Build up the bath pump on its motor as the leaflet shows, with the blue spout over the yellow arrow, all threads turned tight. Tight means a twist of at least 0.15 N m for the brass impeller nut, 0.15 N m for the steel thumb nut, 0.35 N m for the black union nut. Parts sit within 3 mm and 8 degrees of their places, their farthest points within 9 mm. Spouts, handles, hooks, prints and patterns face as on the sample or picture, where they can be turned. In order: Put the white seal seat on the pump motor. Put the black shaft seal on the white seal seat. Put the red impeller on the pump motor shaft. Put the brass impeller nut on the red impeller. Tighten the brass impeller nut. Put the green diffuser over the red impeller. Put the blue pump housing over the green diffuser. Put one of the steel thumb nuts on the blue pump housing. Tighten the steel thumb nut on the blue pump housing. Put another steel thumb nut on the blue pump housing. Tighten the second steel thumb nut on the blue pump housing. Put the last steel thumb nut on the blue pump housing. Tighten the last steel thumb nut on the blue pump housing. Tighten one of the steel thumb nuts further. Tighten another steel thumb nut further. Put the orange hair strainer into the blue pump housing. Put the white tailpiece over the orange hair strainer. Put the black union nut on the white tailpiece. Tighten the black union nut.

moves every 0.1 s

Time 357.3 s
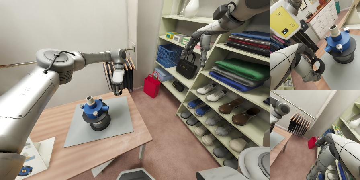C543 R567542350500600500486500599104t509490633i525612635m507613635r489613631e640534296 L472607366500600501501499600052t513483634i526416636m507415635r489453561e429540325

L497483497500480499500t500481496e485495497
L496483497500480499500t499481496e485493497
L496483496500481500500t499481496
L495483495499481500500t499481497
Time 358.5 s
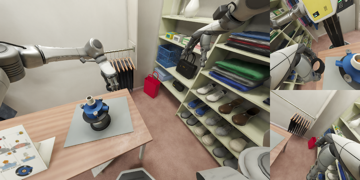C543 R567542350500600500486500599104t509490633i525612635m507613635r489613631e640534296 L462591360500600501423499564052t513483634i526416636m507415635r489453561e397529312

L484497490500480499500t499481497
L485498490500480499500t499481497
L485499490500480499500t499481497
L485499489499481500500t499481497
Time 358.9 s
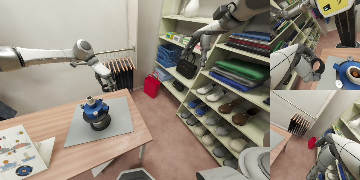C543 R567542350500600500486500599104t509490633i525612635m507613635r489613631e640534296 L457591356500600500408500539052t513483634i526416636m507415635r489453561e385527304

L485499489499481500500t499481497e478493479
L485499490500480500500t499481497e479492478
L485499490500480500500t499481497e479493477
L485499490500481499500t498481497e480494477
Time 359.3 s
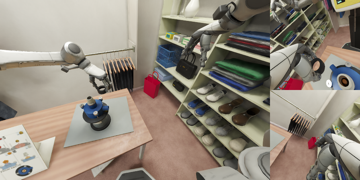C543 R567542350500600500486500599104t509490633i525612635m507613635r489613631e640534296 L451591353500600500401500511052t513483634i526416636m507415635r489453561e376524294

L485499490500481499500t498481497
L485499490500480500500t498481497m501509498
L485499490500480500500t498481497
L485499489500481500500t498481497m500509498
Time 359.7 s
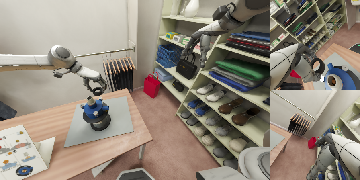C543 R567542350500600500486500599104t509490633i525612635m507613635r489613631e640534296 L445591349500600500401500483052t513483634i526416636m508415635r489453561e369521284

L485499489501481500500t498481497
L485499489501481500500t498481497
L483499488500481500500t498481497
L481499487500482500500t498481497
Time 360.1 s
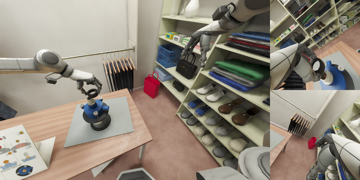C543 R567542350500600500486500599104t509490633i525612635m507613635r489613631e640534296 L438591345500600500410500457052t513483634i526416636m507415635r489453561e364517274

L481503488500486500500t498481497
L484506489500491500500t498481497
L490505493499495500500t498481497
L496502497t498481497
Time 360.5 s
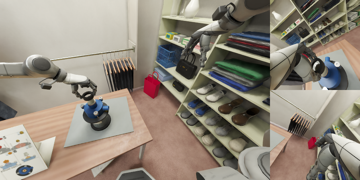C543 R567542351500600500486500599104t509490633i525612635m507613635r489613631e640534296 L433593342500600500416500446052t513483634i526416636m507415635r489453561e361516266

Lt498481497
Lt498481497
Lt498481497
Lt498481497
L501499498t498481497
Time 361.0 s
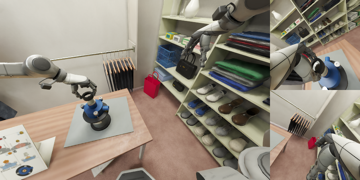C543 R567542351500600500486500599104t509490633i525612635m507613635r489613631e640534296 L433593341500600500416500446052t513483634i526416636m507415635r489453561e360515266

Lt498481497
Lt498481497
Lt498481497
Lt498481497
Lt498481497
L500500500499500501500t498481497
L499502502497500504500t498481497
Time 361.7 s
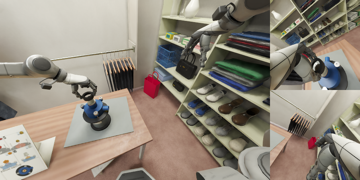C543 R567542351500600500486500599104t509490633i525612635m507613635r489613631e640534296 L433593342500600499416499446052t513483634i526416636m507415635r489453561e361515267

L500504503495500506500t498481497
L502507503494500509500t498481497
L503508501495500509500t498481497
L502509500496500507500t498481497
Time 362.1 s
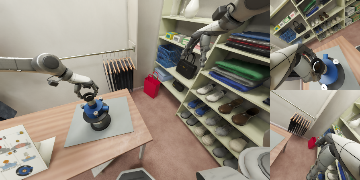C543 R567542351500600500486500599104t509490633i525612635m507613635r489613631e640534296 L433596342489599491416486447052t513483634i526416636m507415635r489453561e366512274

L501508499498500504500t498481497
L500506498t498481497
L499503498t498481497
Lt498481497
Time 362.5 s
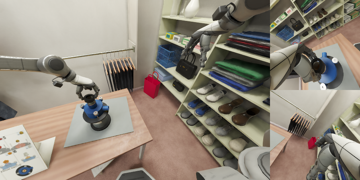C543 R567542350500600500486500599104t509490633i525612635m507613635r489613631e640534296 L433599342485598489417482447052t513483634i526416636m507415635r489453561e367511276

L498501498t498481497
L498500498t498481497
L498500497501500498500t498481497
L498500497504500494500t498481497
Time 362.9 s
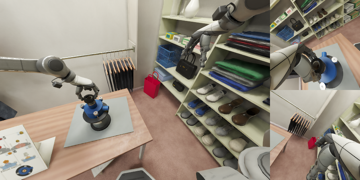C543 R567542350500600500486500599104t509490633i525612635m507613635r489613631e640534296 L432600342486599490417483447052t513483634i526416636m507415635r489453561e366512275

L498501497506500491500t498481497
L497502497506500490500t498481497
L498501498504500492500t498481497
L499502499503500495500t498481497
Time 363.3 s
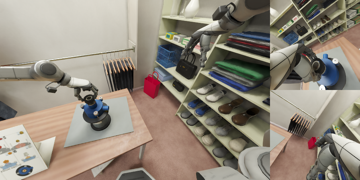C543 R567542350500600500486500599104t509490633i525612635m507613635r489613631e641534296 L432600342498600497415497447052t513483634i526416636m507415635r489453561e361518269

Lt498481497
Lt498481497
Lt498481497m500508499
Lt498480497
